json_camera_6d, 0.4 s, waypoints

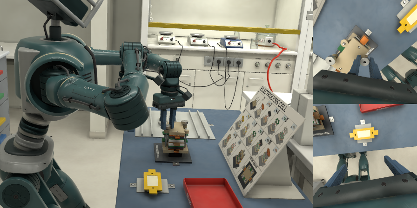R -83 51 1213, -6 96 28, 16 29 -94, 110. L 40 78 1460, -6 96 29, -86 10 -50, 25. Base. Camera 619, 5 -96 -29
{"right": {"position": [-0.083, 0.051, 1.213], "rotation": [0.985, 0.011, 0.173, 0.163, 0.290, -0.943], "gripper": 0.110}, "left": {"position": [0.040, 0.078, 1.460], "rotation": [0.505, 0.275, -0.818, -0.861, 0.100, -0.498], "gripper": 0.025}, "base": [0.000, 0.000, 0.000]}

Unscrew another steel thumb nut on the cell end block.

{"right": {"position": [-0.083, 0.051, 1.214], "rotation": [0.985, 0.004, 0.172, 0.163, 0.293, -0.942], "gripper": 0.110}, "left": {"position": [0.042, 0.079, 1.461], "rotation": [0.743, 0.231, -0.628, -0.667, 0.178, -0.724], "gripper": 0.000}, "base": [0.000, 0.000, 0.000]}
